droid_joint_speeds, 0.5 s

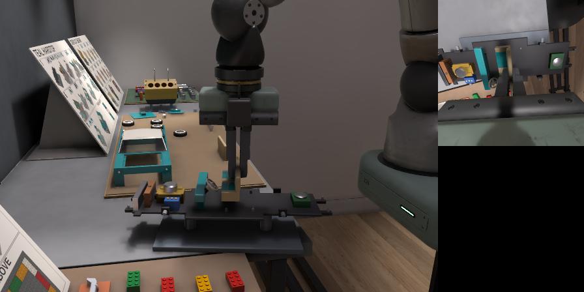R joints -19 18 -1 117 0 46 119, 454 133 110, 0 0 -100, -98 21 0, 6. Torso joints 458. Base. Camera 581 687 323, -17 -94 -30, -98 17 0

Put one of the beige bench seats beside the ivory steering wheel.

[0.00, 0.03, 0.00, 0.00, 0.00, -0.03, -0.01, 1.00, 0.000, 0.000, 0.000, 0.000]
